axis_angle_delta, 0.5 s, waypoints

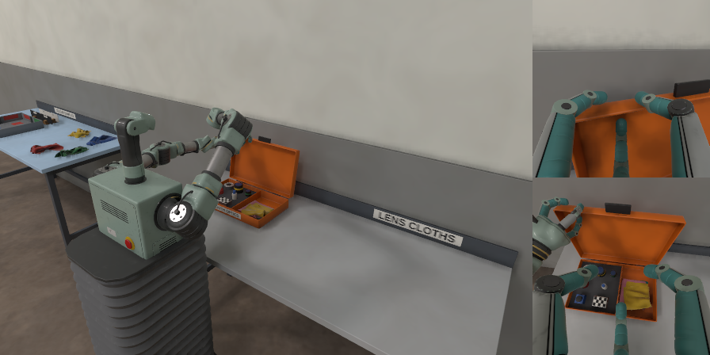R 657 91 378, 71 9 -69, -23 -91 -36, 73, tips 0 -45 146, 39 22 146, -38 22 146. L 890 276 307, 96 -26 -4, -21 -84 50, 46, tips 0 31 146, 27 -16 147, -27 -15 147. Base. Camera -557 -964 966, 72 54 -43, 60 -80 1

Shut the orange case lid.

right position: -0.1 0.1 -0.1; gripper: 7.3; thumb: 0.0 0.0 0.0; index: 0.0 0.0 0.0; middle: 0.0 0.0 0.0
left position: 0.6 -0.1 0.2; rotation: 0.19 0.15 0.97 0.1; gripper: 4.6; thumb: 0.0 -0.1 0.0; index: -0.2 0.1 0.0; middle: 0.0 0.0 0.1
base: 0.0 0.0 0.0
